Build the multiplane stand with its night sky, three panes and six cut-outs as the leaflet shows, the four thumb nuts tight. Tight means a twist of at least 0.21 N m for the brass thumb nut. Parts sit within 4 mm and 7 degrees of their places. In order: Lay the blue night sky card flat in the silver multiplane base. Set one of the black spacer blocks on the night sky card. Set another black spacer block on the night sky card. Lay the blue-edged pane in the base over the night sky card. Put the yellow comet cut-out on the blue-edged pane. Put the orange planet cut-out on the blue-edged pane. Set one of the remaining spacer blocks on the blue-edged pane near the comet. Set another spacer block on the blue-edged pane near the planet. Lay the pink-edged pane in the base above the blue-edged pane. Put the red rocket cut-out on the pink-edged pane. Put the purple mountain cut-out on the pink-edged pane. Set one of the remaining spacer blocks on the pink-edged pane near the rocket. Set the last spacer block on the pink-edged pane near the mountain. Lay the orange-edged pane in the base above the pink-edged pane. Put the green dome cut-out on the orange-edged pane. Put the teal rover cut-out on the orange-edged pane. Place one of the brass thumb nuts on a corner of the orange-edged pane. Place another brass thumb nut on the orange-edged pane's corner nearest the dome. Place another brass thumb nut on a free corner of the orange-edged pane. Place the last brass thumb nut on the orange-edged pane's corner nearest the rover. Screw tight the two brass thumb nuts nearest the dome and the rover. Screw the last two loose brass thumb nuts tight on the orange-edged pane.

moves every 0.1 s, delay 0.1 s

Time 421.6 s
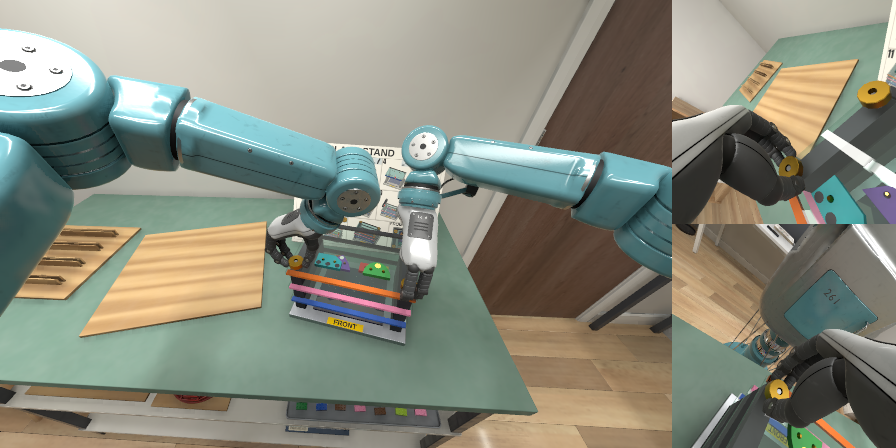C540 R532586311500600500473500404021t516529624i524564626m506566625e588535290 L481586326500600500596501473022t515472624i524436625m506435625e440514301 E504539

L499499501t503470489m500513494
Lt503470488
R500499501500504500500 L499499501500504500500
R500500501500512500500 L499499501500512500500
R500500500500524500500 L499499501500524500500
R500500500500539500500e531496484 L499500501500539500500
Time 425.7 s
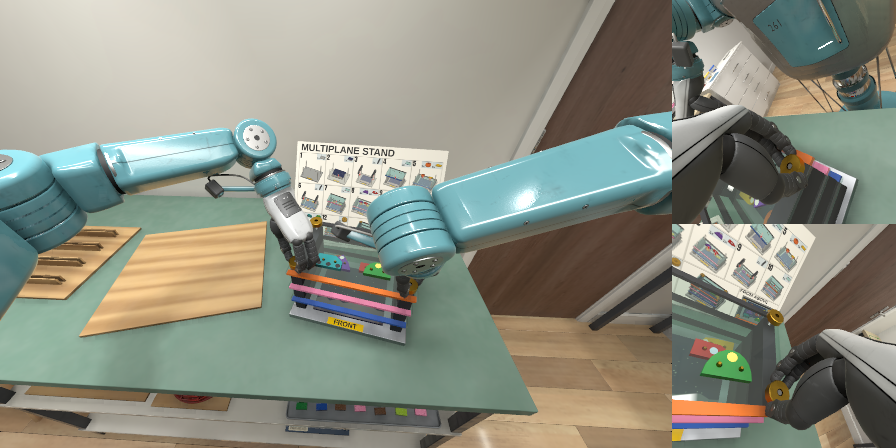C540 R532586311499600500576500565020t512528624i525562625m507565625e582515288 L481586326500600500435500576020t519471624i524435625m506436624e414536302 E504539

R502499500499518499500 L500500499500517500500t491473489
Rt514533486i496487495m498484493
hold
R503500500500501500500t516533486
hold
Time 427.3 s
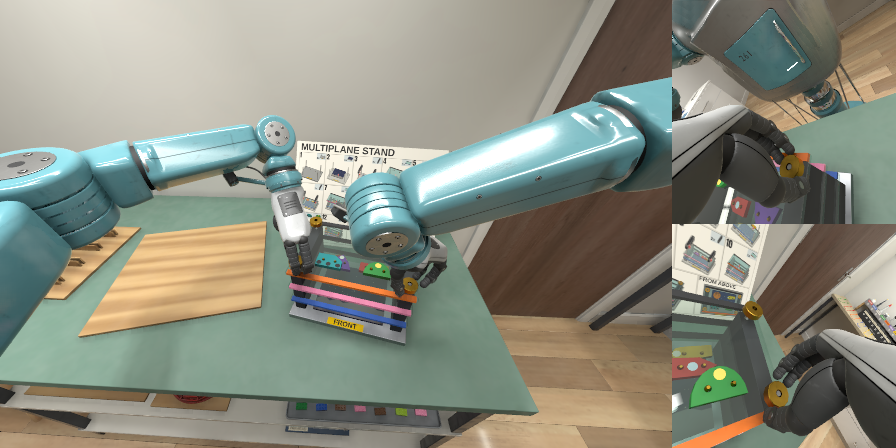C540 R533586311500600500590500543035t512521624i524570625m506571625e575511288 L480586326500600500457500590032t519477624i524429625m506430625e420536304 E504539

Rt502502500 Lt497500500
Lt497500500
R500499500 L500499500m500500501
R500496500 L500496500
R500491500 L500492500t499500500
R500485500e499485493 L500485500
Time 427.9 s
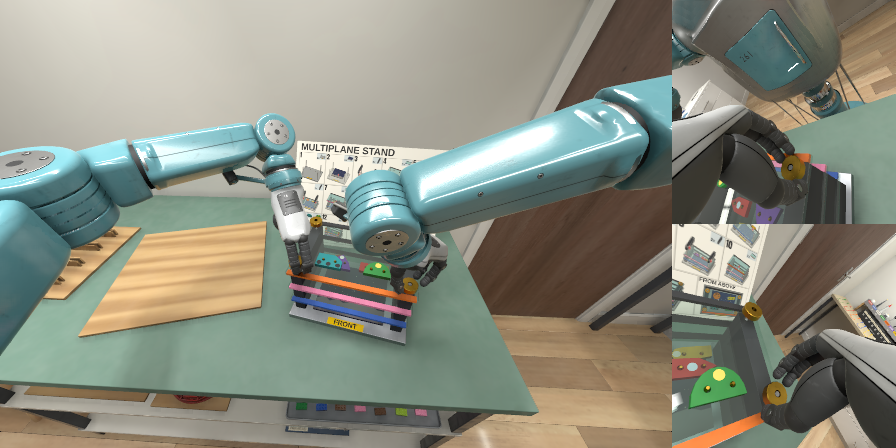C540 R533584311500600500590500543033t515523624i524570626m507571625e575511287 L480584325500600500457500590033t516477624i524429625m506430626e420536304 E504539

R500481500500499500500i500501500e498478489 L500481500500498500500
R500487500500489500500e504482489 L500486500500489500500
R500496500500477500500 L500496500500477500500
R500500500500463500500 L500500500500465500500e467497488
R500500500500453500500e541508489 L500500500500455500500
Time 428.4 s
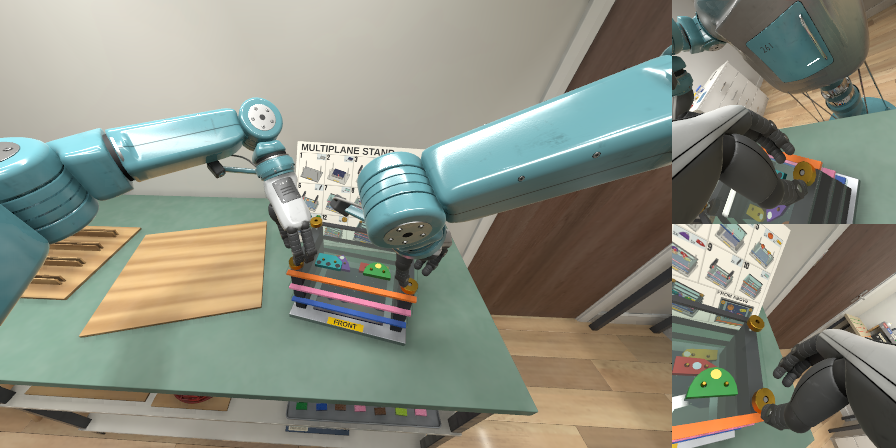C540 R533579311500600500577500563033t515523624i524571626m507571625e577504283 L481579326500600500436500577033t515477624i524429625m506430626e416533303 E504539

R500499500500448500500 L500499500500450500500
R500500500500448500500 L500500500500450500500e463488477
R500500500500449500500 L500500500500451499500
R500500499500450500500e545519475 L500500500500452499500e478475480
R501500500500453500500 L501500500500456499500e490468482
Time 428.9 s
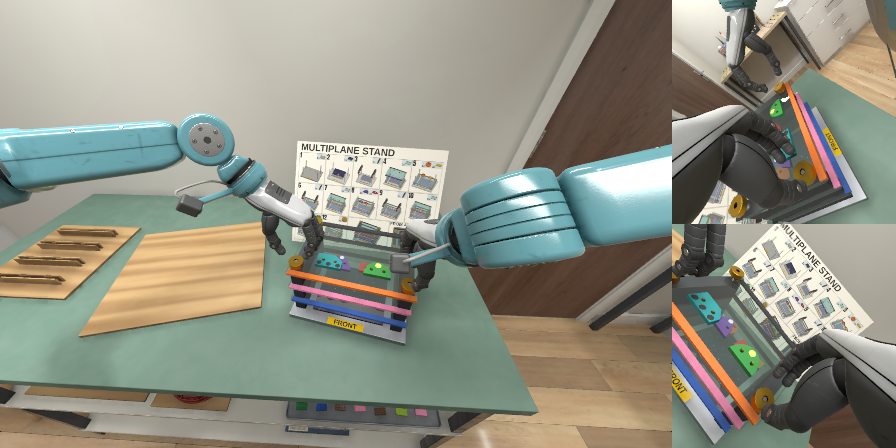C540 R532579311500600500493500600033t515523624i524571626m507571625e602510274 L480579326499600501400499497033t515477624i524429625m506430626e397528292 E504539

R501500500500458500500 L501499500500460499500
R500500501500461500500e519512486 L500499500499462499500
R500500501500461500500 L500499500499463500500e507482497
R500500500500461500500 L500500500500463500500e506501505
R500501500500460500500e506528506 L500500501501461500500e509506510
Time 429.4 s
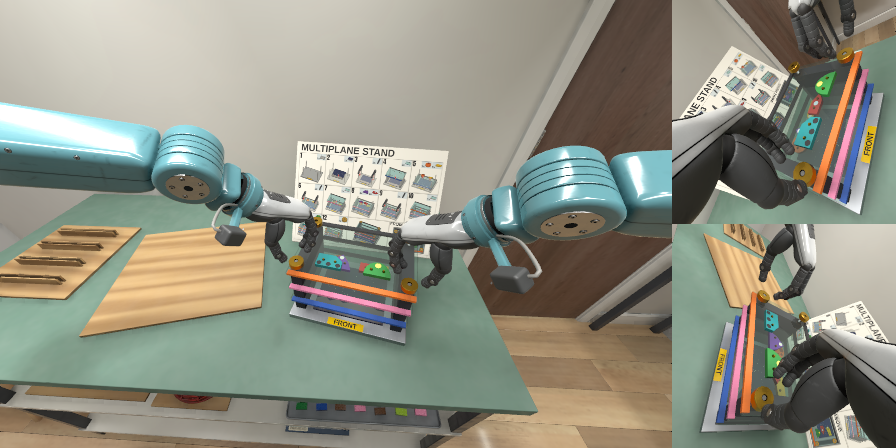C540 R533579311500600500425500567033t515523624i524571626m507571625e615518265 L480579326499600500427499431033t515477624i524429625m506430626e395513286 E504539

R500500501500457500500e503542513 L500500502500459499500
R501501500500457500500 L501500501500457499500
R501501499500463500500 L501500501500454500500e538485515
R500499501500472500500 L500499500500451500500
R502500510500484500500 L500499500500449500500e549488514
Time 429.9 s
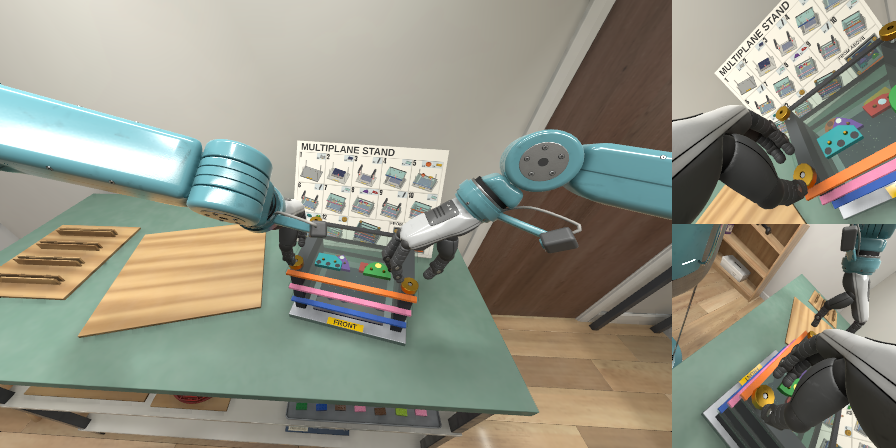C540 R533579311500600500400500501033t515523624i524571626m507571625e614532271 L480579326500600500498500400033t515477624i524429625m506430626e407511292 E504539

R506500521 L500500500500449501500
R509498533 L500501500500449501500e548490507
R510497540 L500501499500450500500
R511498543 L500499500500450500500
R511500543 L500500500500452500500e530508506
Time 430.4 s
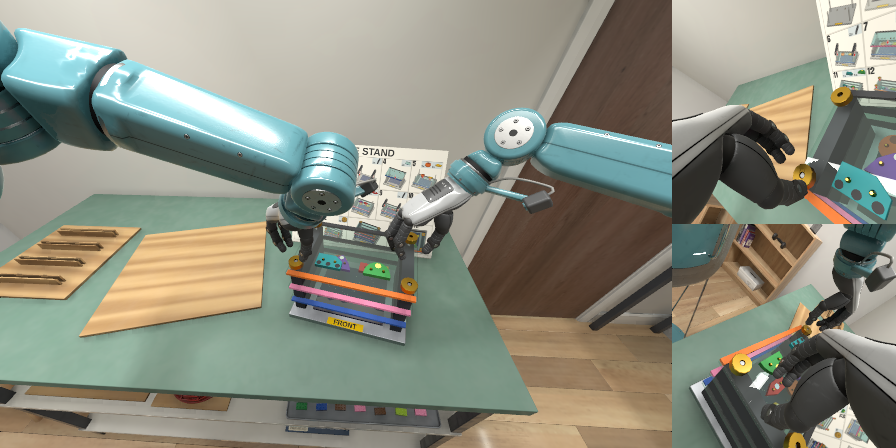C540 R537578327499600499400499492033t515523624i524571626m507571625e608534278 L480579326500600500580500440033t515477624i524429625m506430626e432506297 E504539

R510504537 L500501500500461500500
R508507527 L500500502500472500500e518502501
R504505514 L502500510500485500500e517497498
L506499521
L509498532
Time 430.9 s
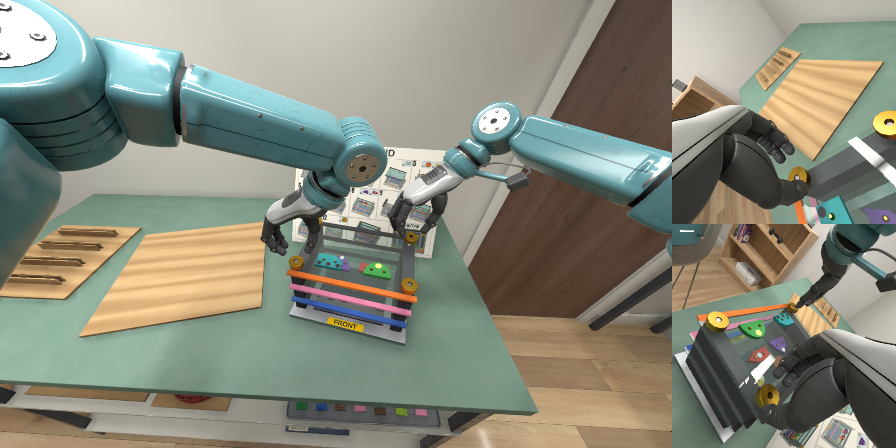C540 R541580341500600499400499492033t515523624i524571626m507571625e599536285 L481579329500600500600500490033t515477624i524429625m506430626e444509298 E504539

R500500501 L510498541
R500500501 L512498544e524527507
Re500498500 L512499543e527535507
L509504537e528535504
L507508528e527529500
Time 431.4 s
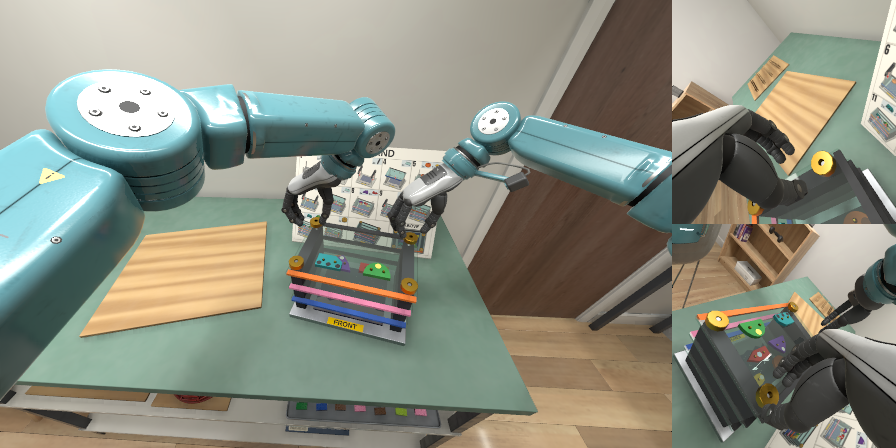C540 R541580341500600500400500492033t515523624i524571626m507571625e598536285 L487578350500600499600500490033t515477624i524429625m506430626e456520301 E504539

L504506515e515517499
L501502505
hold
hold
R500505500 L500505500
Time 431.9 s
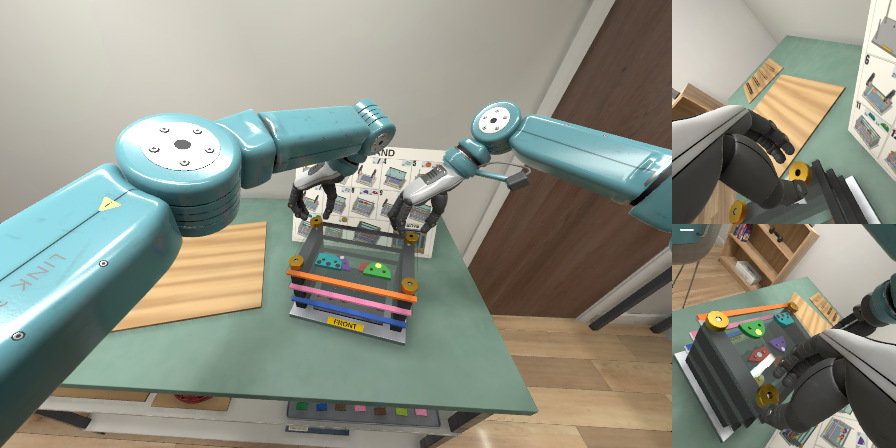C540 R541580341500600500400500492033t515523624i524571626m507571625e599536285 L489580356500600499599500490033t515477624i524429625m506430626e464528301 E504539

R500509499 L500508499
R500511499 L500510499
R499510500 L501510500e499510502
R500506500 L500506500
R500503500 L500502500
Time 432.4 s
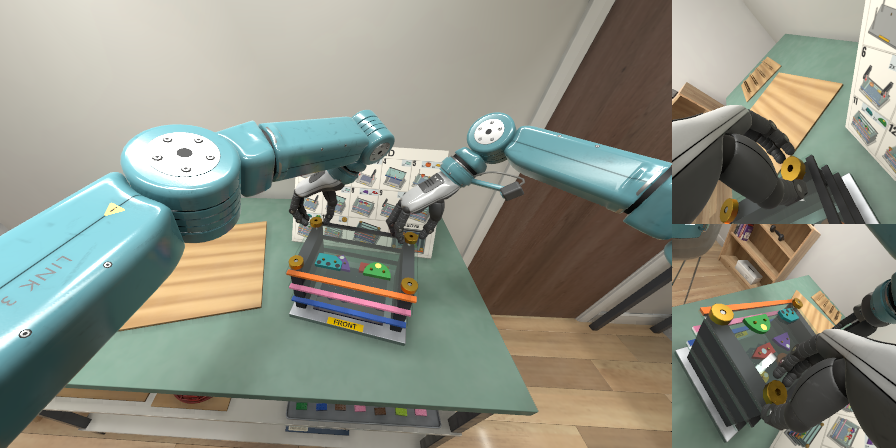C540 R541584341500600500400500492033t515523624i524571626m507571625e599538285 L489584355500600500599500490033t515477624i524429625m506430626e463531302 E504539

L500500500
hold
Rt500503500i500496500m500497500 Lt500497500i500503500m500503500
Rt500505500i500494500m500495500 Lt500495500i500505500m500506500
R500499500i500494500m500495500 Li500505500
Rt500504500i500494500m500495500 Lt500501500i500505500m500506500
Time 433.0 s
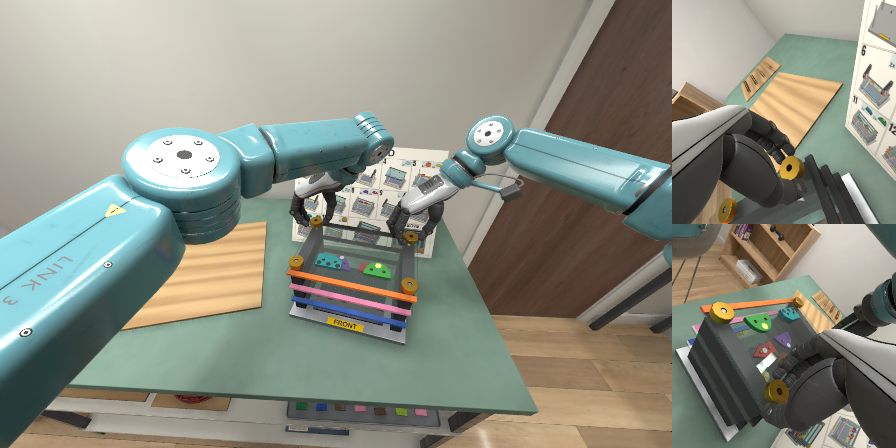C540 R541585341500600500400500492028t515525624i524568626m507568625e599538285 L489585355500600500599500490028t515475624i524432625m506432626e462532302 E504539

Rt501500500i500498500m500499500 Li500505500m500501500
Rt501505499i499497499m500497499 Lt500497500i500501500m500502499
Rt501510497i499495498m500496498 Lt500490498i500501499m500503498
Rt501513497i499494498m499495498 Lt501487497i499503498m500505497
Lt501491498i499503499m500504498
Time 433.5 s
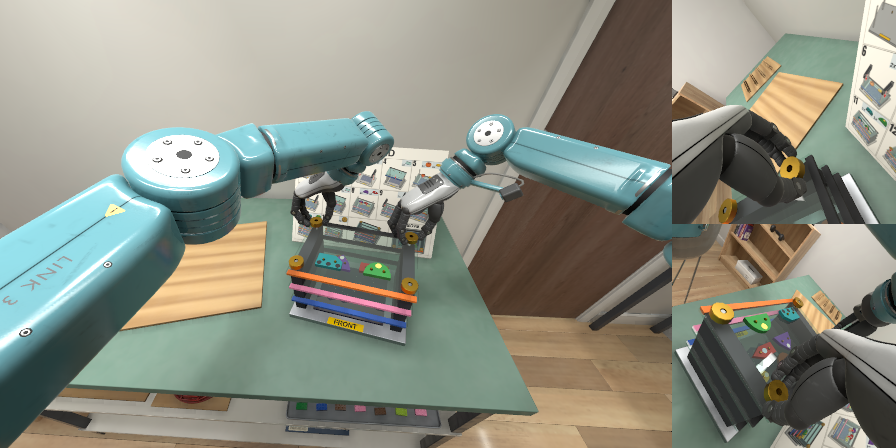C540 R541584341500600500400500492023t515527624i524565626m507566626e599538285 L489584355500600500599500490024t515474625i524435626m506435626e462532302 E504539

Ri499493498m500494498 Lt501491498i499505499m500505498e499504501
R500499500500501500500 L500499500500501500500
R500499500500508500500 L500500500500508500500
R500499500500518500500 L500500500500518500500e478497506
R500500500500533500500e523488482 L500499500500532500500
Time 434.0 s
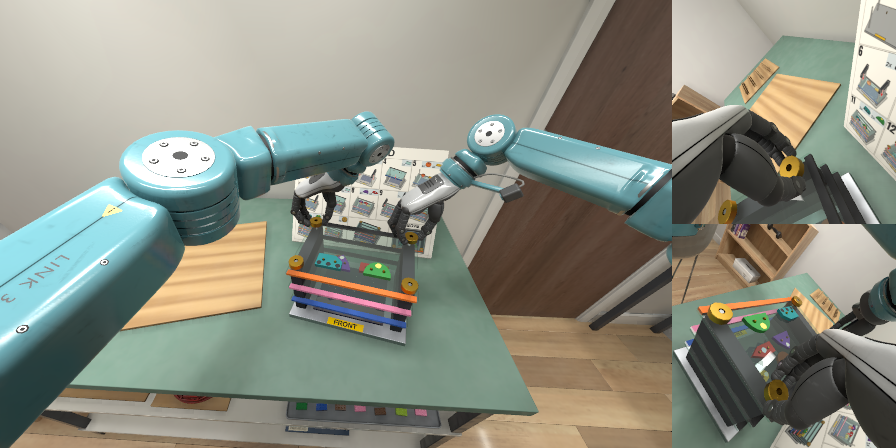C540 R541584341500600500400500497022t515528624i524565625m507566625e600538284 L489585355500600500599500485023t516473624i524435625m506435625e460532303 E504539

R500500500500544500500 L500500501500543500500
R500499500501545500500e518474481 L500500500500545500500t500490498m500506499
R500499500500541500500 L500500500500542500500t500488497m500506498
R500499500500539501500 L500500500500539500500i499506498
R500499501500539501500e494472496 L500500500500538500500
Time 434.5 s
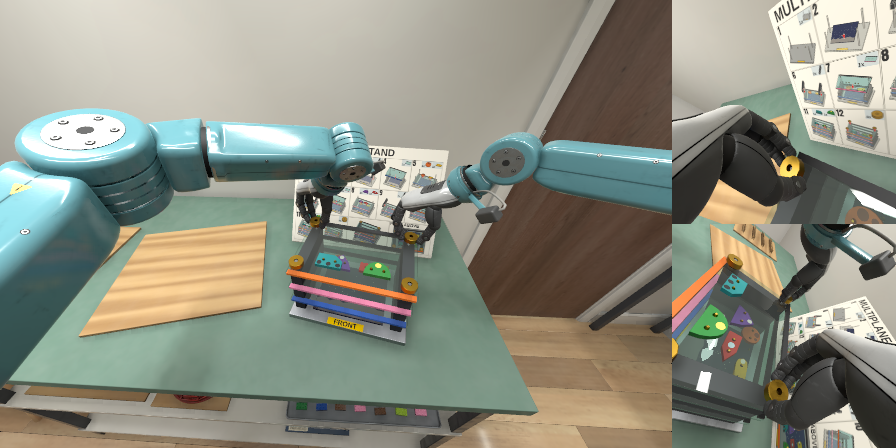C540 R541584341501600500422501563022t515528624i524565625m507566625e609528275 L489584355499600500564500424023t516473624i524435625m507436626e439527305 E504539

R500499501500539500500 L500500500500538499500
R501500500500542500500e483477505 L500500500499540499500
R501500500500546500500 L500500500499545500500
R501499500500549500500 L500500500500548500500
R501499501500551500500e464490519 L500500500500550500500
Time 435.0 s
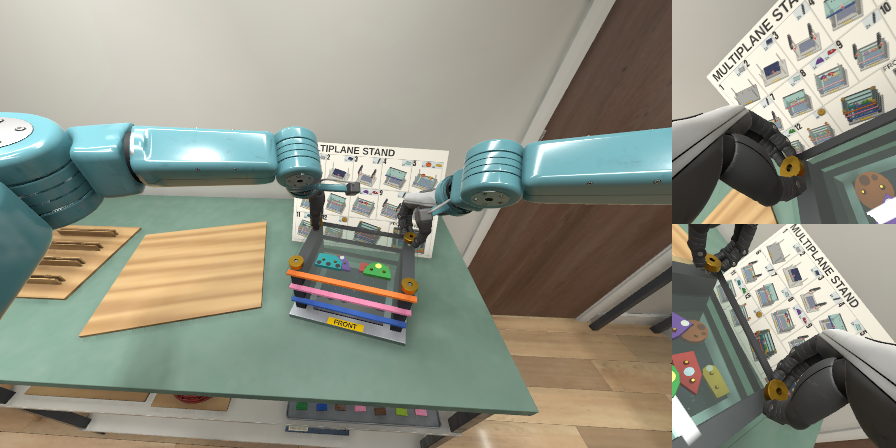C540 R541585341500600500488500599022t515528624i524565625m507566625e602516277 L489585355500600500494500400022t516473624i523436625m507436625e419528303 E504539

R501500501501549500500 L500500500500549500500
R501500500501546500500e460495517 L500500500500545499500
R501500500500544500500 L500500500499543499500
R501499500500543500500 L501500500499543500500
R501500500500543500500 L501500500500543500500e517523508
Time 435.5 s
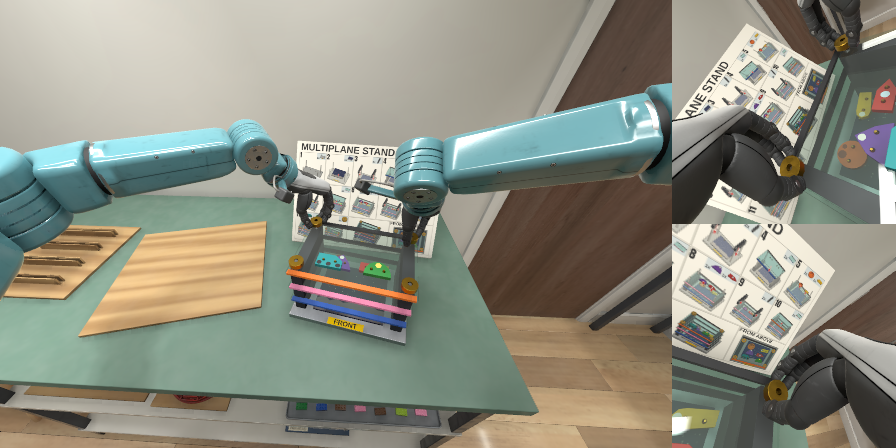C540 R541584341500600500569500572022t515527624i524564625m507565625e583512286 L489584355500600500420500440022t516473624i524435625m507435625e410535301 E504539

R501500500500545500500 L500500500500545500500
R501500499500548500500e466514512 L500500500500548500500
R501500499500542499500 L501500500500543500500
R501500499500532499500 L501500499500534500500
R501499499500518500500 L501500499500520501500
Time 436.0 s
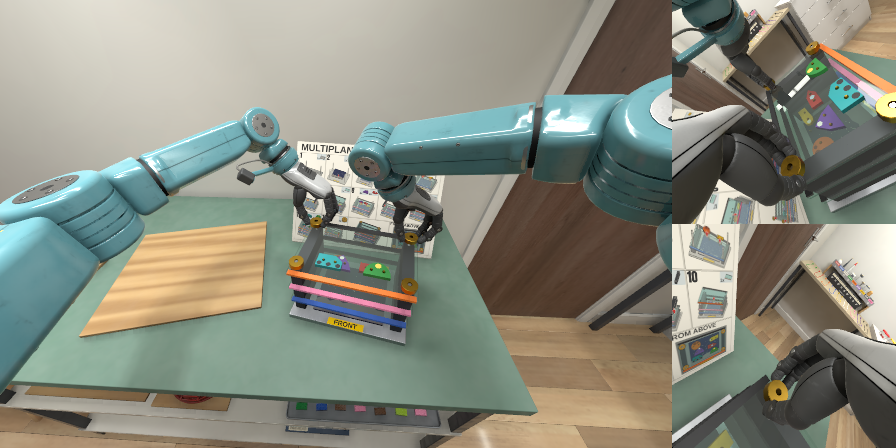C540 R541585341500600500600500498022t515527624i524564625m507565625e566519292 L489585356501600500402501518022t517473624i524435625m507436625e425544305 E504539

R501499500500507500500
Lt498488497
Lt497490498i500505499m500505499
hold
hold
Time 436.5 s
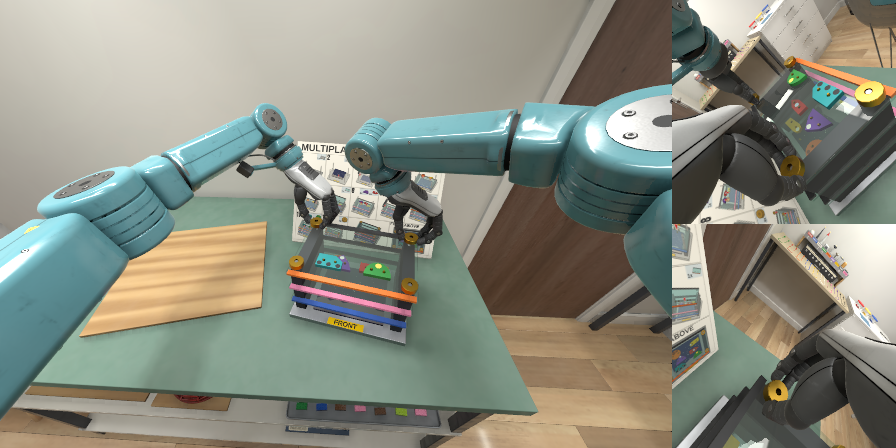C540 R541585341500600500598500481022t515527624i524564625m507565625e563522293 L489585355500600500406500535023t516473624i524435625m507436625e433543306 E504539

Rt501508498i499497499m500497499 Lt499494499i499503500m500503499
Rt500501500i500499500m500499500 L500500500500501500500t500499500i499500500m500501500
Rt500499500i500501500m500501500 Lt501501500i500499500m500499500
Rt500499500i500502500m500502500 Lt500501500i500498500m500498500
R500500500t500499500i500502500m500503500 Lt500502499i500498499m500498499
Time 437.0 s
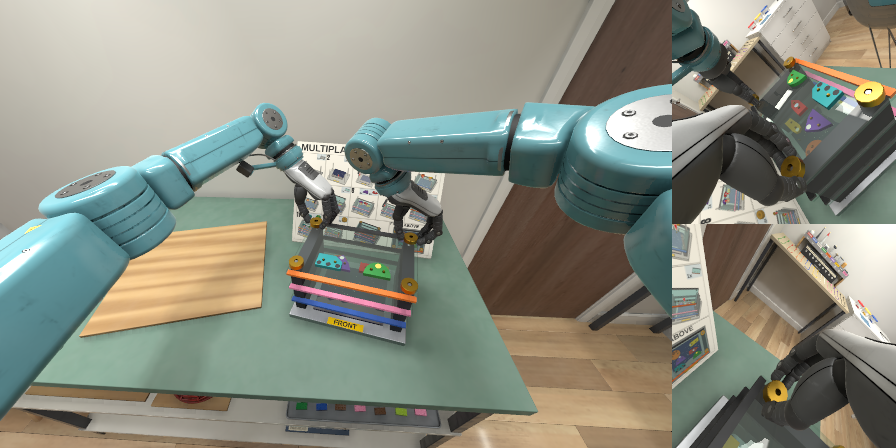C540 R541585341500600500598500481025t515525625i525565626m507565626e563522294 L489585356500600501406500535025t516474625i524434626m507435626e433543306 E504539

Rt500498500i500503500m500503500 Lt500502500i500497500m500497500
Rt500497500i500503500m500503500 Lt500502500
Lt500501500m500497500
Rt500500499i500502500 Lt499500500
Rt500501500 Li500499500
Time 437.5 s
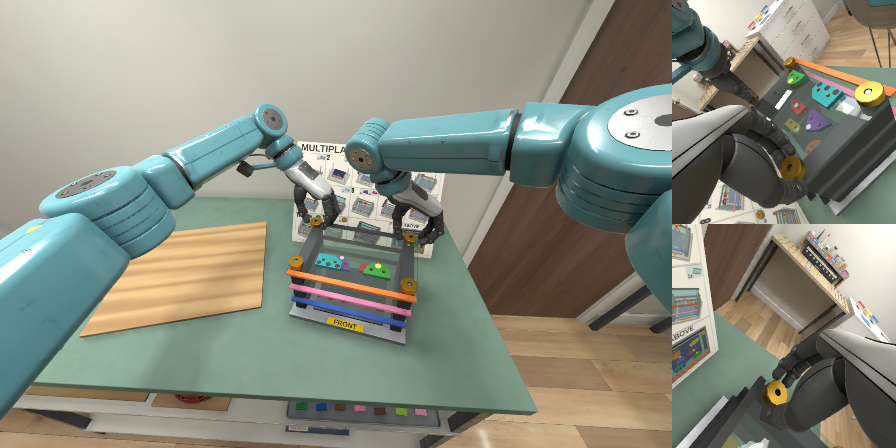C540 R541585341500600500598500482032t515522625i524569626m507570626e563522293 L489585356500600500406500535031t516477624i524431626m507430626e433543306 E504539

R500500500500499500500 L500500500500499500500
R500500500500496500500t500501500i499500500 L500500499500496500500
R500500500500490500500 L500500500500490500500
R500500500500479500500 L500500500500479500500
R500500500500468500500 L500500500500468500500
R500499500500459500500e525482490 L499500500500459500500e458495490
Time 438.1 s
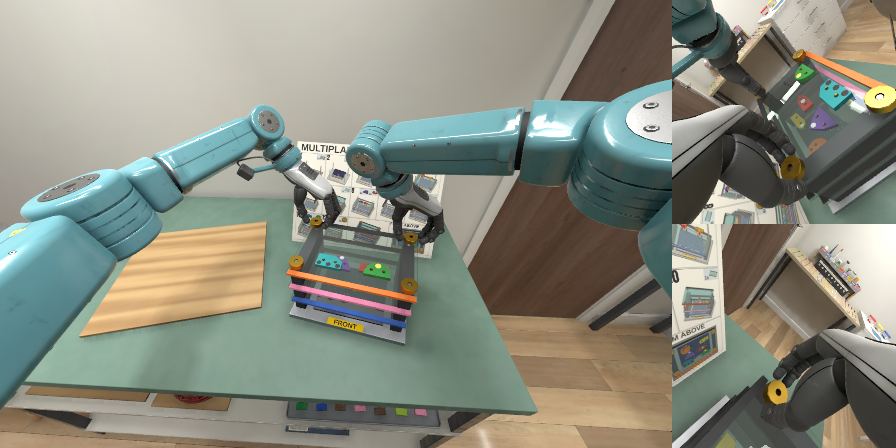C540 R541585341500600500600500498031t515524624i524570626m507570626e566520293 L489585355500600500402500519032t515477625i524430626m507430626e426544306 E504539

R500499500500454500500 L500499500500454499500
R500500500500454500500 L500499499500454499500
R500500500500456501500e537493486 L501499499500455499500
R500500500499456501500 L501500500500455499500
R500500500500456500500 L501500500500455499500
